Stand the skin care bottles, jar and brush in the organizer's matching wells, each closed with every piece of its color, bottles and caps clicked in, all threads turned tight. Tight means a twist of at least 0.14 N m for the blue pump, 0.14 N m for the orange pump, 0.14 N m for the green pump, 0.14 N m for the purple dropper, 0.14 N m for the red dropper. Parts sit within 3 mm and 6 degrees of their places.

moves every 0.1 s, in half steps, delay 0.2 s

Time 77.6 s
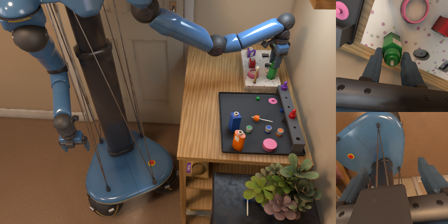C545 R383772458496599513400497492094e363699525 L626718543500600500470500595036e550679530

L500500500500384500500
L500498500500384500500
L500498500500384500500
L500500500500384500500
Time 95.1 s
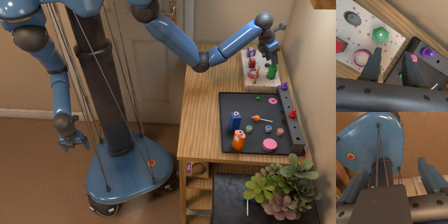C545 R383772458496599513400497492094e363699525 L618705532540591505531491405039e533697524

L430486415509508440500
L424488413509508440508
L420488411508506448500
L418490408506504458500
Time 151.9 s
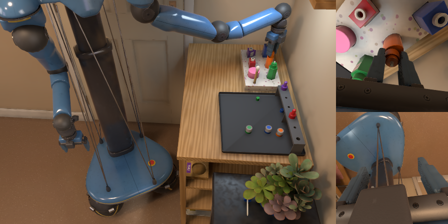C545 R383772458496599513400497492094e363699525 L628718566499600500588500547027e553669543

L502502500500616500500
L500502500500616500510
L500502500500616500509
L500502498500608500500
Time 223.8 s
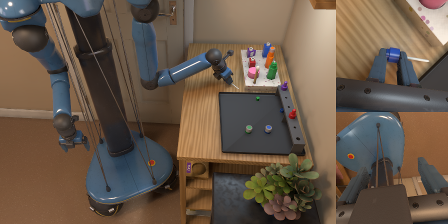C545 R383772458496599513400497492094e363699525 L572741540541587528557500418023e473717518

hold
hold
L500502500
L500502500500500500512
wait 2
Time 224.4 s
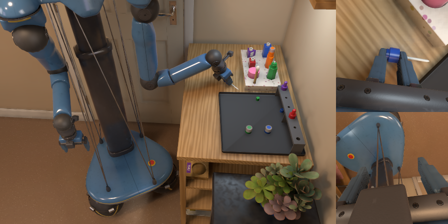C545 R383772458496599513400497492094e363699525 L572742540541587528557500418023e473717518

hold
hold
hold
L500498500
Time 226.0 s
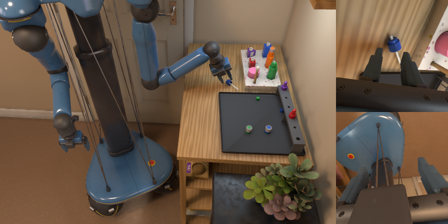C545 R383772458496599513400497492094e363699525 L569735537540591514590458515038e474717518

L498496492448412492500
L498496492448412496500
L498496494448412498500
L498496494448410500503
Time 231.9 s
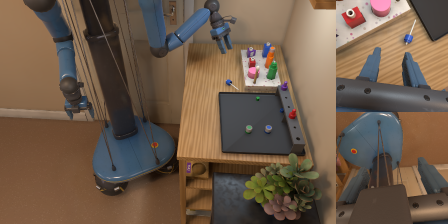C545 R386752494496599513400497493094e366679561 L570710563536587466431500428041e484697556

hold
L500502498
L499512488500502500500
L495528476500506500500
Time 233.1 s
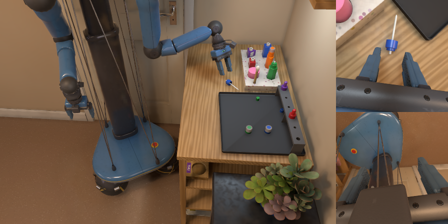C545 R386752494496599513400497493094e366679561 L569733544527587460417500444041e476697554

hold
hold
hold
hold
L500500502
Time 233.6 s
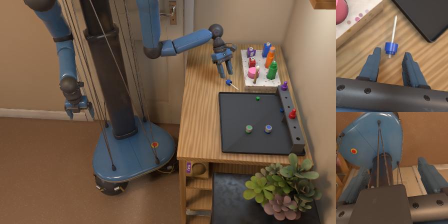C545 R386752494496599513400497493094e366679561 L570735544528587460417500444041e476697554

hold
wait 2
L504510496498500500500
L508522492
L510526488
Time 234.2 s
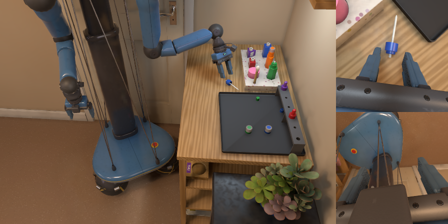C545 R386752494496599513400497493094e366679561 L570735544527587460417500444041e476697554

L511528486500500498500
L509526486
L504520490500500500480
L502510496
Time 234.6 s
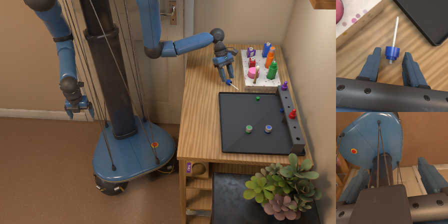C545 R386752494496599513400497493094e366679561 L572740542528587459417500444041e477697554

hold
hold
hold
hold
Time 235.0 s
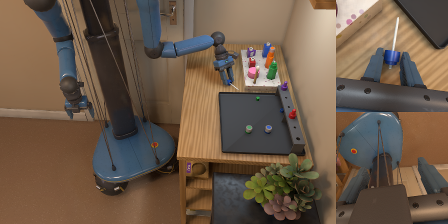C545 R386752494496599513400497493094e366679561 L573743540528587459417500444027e477697554

L500496500500500500493
L500484500
L504470502500502498504
L515452513510508492500
L531438527523514487500
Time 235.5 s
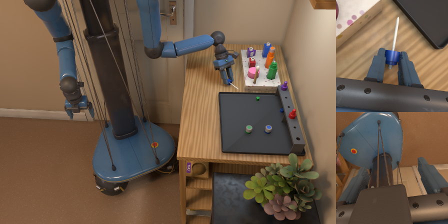C545 R386752494496599513400497493094e366679561 L573741540528587459417500444027e478697555

L552432546539524478500
L568432559551534472500
L573436563561540473500
L573440565567542473500
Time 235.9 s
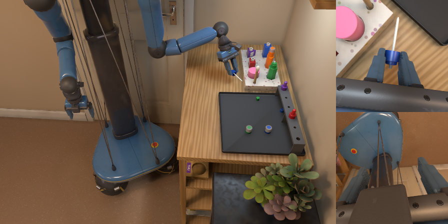C545 R386752494496599513400497493094e366679561 L582727548536590474412523460027e486697555

L569444563569542477500
L566448561573540483500
L566448559575540487500
L568446561574538491500
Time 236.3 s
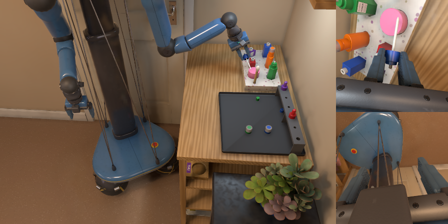C545 R386752494496599513400497493094e366679561 L596715560548588502412548502027e495696556

L569446563576534495500
L573444565576532497500
L573446565570528501500
L571454563562520505500
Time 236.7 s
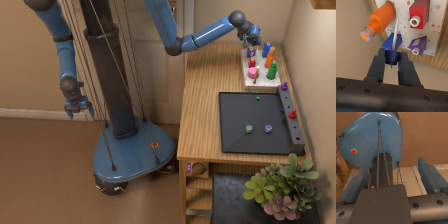C545 R386752494496599513400497493094e366679561 L611703574559573534424538552027e504694555

L562472553546514504500
L546492538530508503500
L525512521516504501500
L510524508506502500500
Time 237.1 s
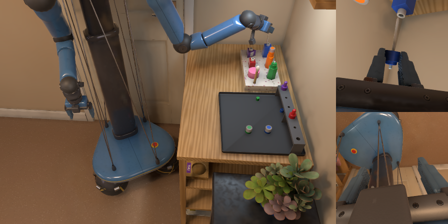C545 R386752494496599513400497493094e366679561 L628693588565553554434504575027e515690555

L500518502
hold
hold
hold
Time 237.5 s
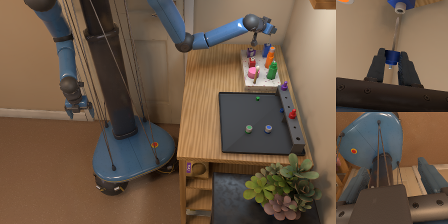C545 R386752494496599513400497493094e366679561 L630697590566551556435500576027e515690556

L500510502502500498500
L500522502
L500530502
L500538500
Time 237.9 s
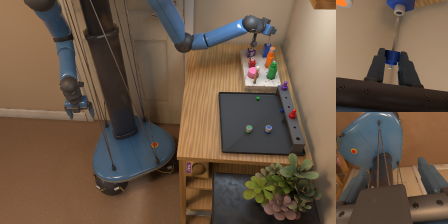C545 R386752494496599513400497493094e366679561 L630699590566550556435500576027e515690556

L500546500
L500550500
L500546500
L500538500
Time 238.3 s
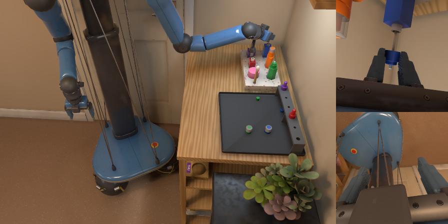C545 R386752494496599513400497493094e366679561 L631709590566550556435500576027e512691556

L500522500
hold
hold
hold
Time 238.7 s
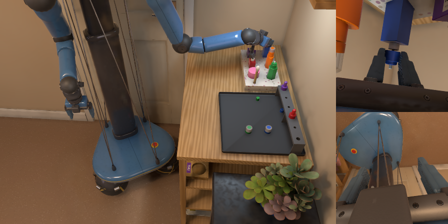C545 R386752494496599513400497493094e366679561 L631715590566550556435500576027e512691556

L498500500
hold
L498502498
L498506498
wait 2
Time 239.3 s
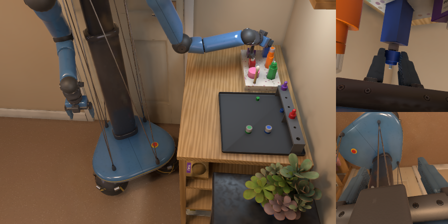C545 R386752494496599513400497493094e366679561 L630715590566550556435500576027e512691556

L500498500
L500494500
L500494502500498500500
hold
hold
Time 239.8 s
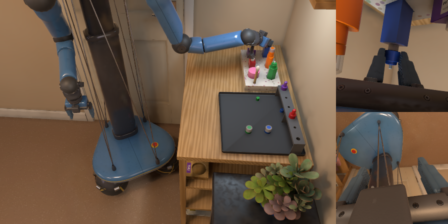C545 R386752494496599513400497493094e366679561 L630715590566550556435500576027e512691555

L502500498
L502504500500502500500
hold
L500502502
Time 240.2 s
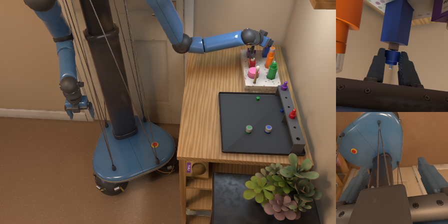C545 R386752494496599513400497493094e366679561 L631715590566550556435500576027e512691555

L498500500
hold
hold
L500500498
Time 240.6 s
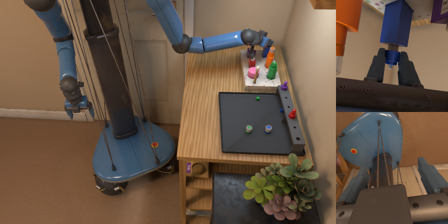C545 R386752494496599513400497493094e366679561 L630715590566550556435500576027e512691556

hold
L500502500
hold
hold
hold
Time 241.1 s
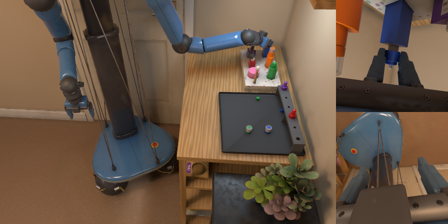C545 R386752494496599513400497493094e366679561 L630716590566550556435500576027e512691555

L500498500500500500510
L500498500500500500509
hold
hold
L496496498
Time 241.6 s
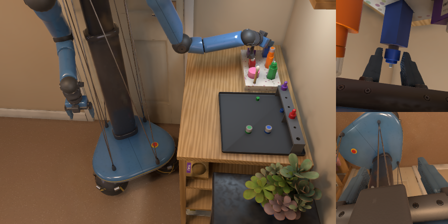C545 R386752494496599513400497493094e366679561 L630715590566550556435500576037e512691555

L488490490
L483486485490494498500
L485486487472484493500
L492488494452470488500
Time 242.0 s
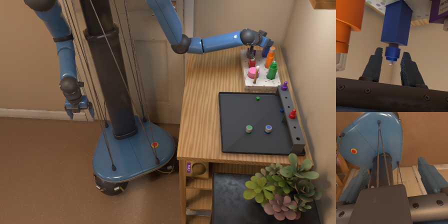C545 R386752494496599513400497493094e366679561 L629714589566550556435501576036e511691555

L498490500437458485503
L504494504431448485505
L506498504430442487500
L506500504434438491507
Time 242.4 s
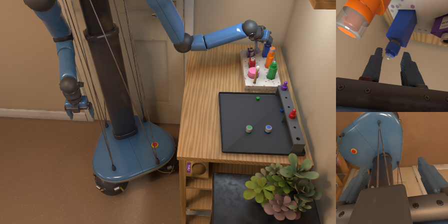C545 R386752494496599513400497493094e366679561 L627712588558565549420533550036e514690556

L504500504438434493500
L504498504440430495500
L504498502444428498500
L504500504450424502500
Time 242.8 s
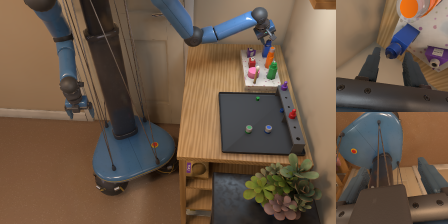C545 R386752494496599513400497493094e366679561 L628712589539586533415547476043e529682560

L504500504454422506500
L504500504456420510500
L506502504459418512500
L504506504467420515500
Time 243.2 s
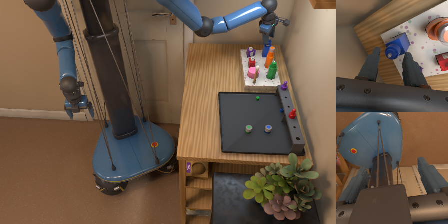C545 R386752494496599513400497493094e366679561 L629712589519597517446524419043e541672566

L502512502475428517500
L500516502481446515500
L500518500490470508500
L500516500498488502500
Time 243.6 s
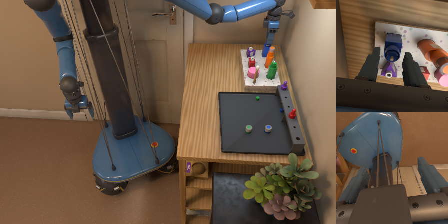C545 R386752494496599513400497493094e366679561 L630714590501600502495502400043e552659571

hold
hold
hold
hold
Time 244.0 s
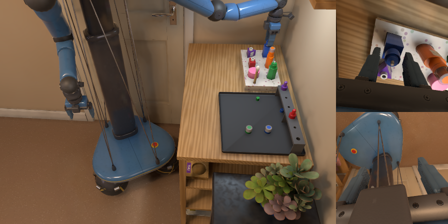C545 R386752494496599513400497493094e366679561 L630717590500600501500501400043e552658572

L498502498498500500500
L498502498498500500476
hold
hold
hold
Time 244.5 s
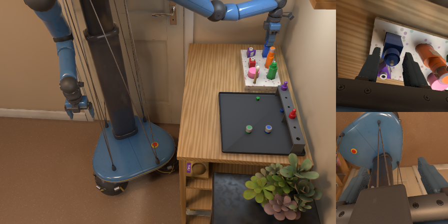C545 R386752494496599513400497493094e366679561 L630717590500600500500500400043e552658572

hold
hold
L500500498500508500500
L500500498500550500500
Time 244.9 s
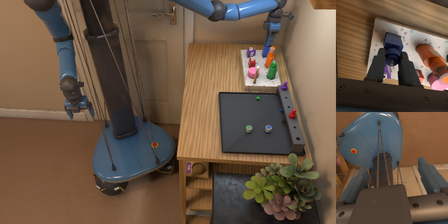C545 R386752494496599513400497493094e366679561 L630717590500600500500500400027e552658572

L500502500500594500490
L500502500500612500500
L500502500500616500500
L500502500500616500500
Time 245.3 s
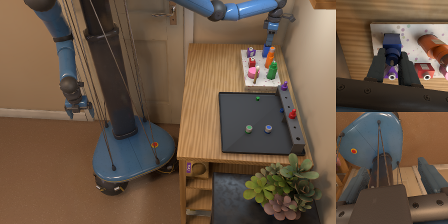C545 R386752494496599513400497493094e366679561 L630717590500600500453500412027e552658572

L500502498500616500500
L500502498500616500500
L500502498500616500500
L500502500500616500500
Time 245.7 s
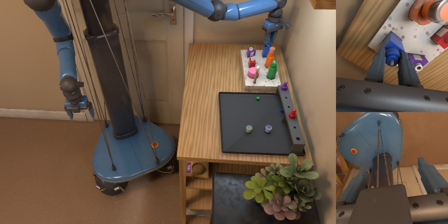C545 R386752494496599513400497493094e366679561 L630717590500600500402500481027e552658572

L500502500500616500500
L498502500500618500500
L498502500500618500500
L500502500500616500500
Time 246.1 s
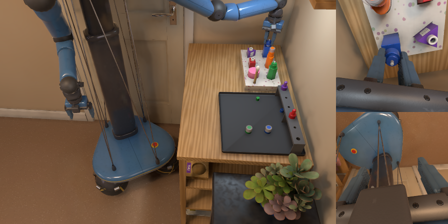C545 R386752494496599513400497493094e366679561 L630717590500600500424500565027e552658572

L500502500500616500500
L500502498500616500500
L500502498500616500500
L500502500500616500500
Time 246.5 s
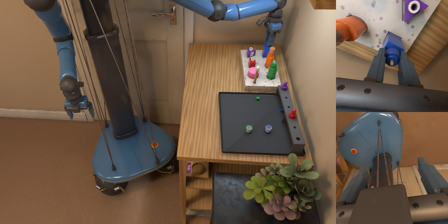C545 R386752494496599513400497493094e366679561 L630717590500600500492500600027e552658572

L500502500500616500500
L500502500500616500500
L500502500500618500500
L500502500500618500500
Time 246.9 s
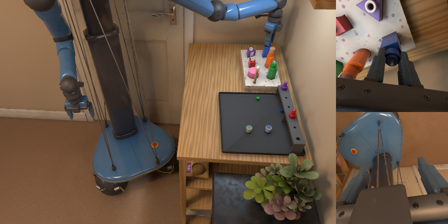C545 R386752494496599513400497493094e366679561 L630717590500600500573500569027e552658572

L500502500500616500500
L500502500500616500500
L500502500500616500510
L500502500500616500509
